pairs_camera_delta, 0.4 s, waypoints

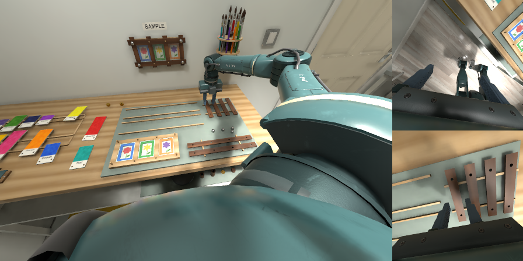R 71 -157 723, 0 67 75, 99 -13 11, 36. L -387 157 161, 0 67 74, 76 -48 43, 110. Base. Head -40 48. Camera 1353, 0 -67 -74

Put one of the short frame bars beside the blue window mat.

R: position x=-2 y=+21 z=+24 | L: position x=+0 y=+0 z=+0 | base forward=+0 left=+0 turn_left=+0.0 | head pan=+0.2 tilt=-0.1
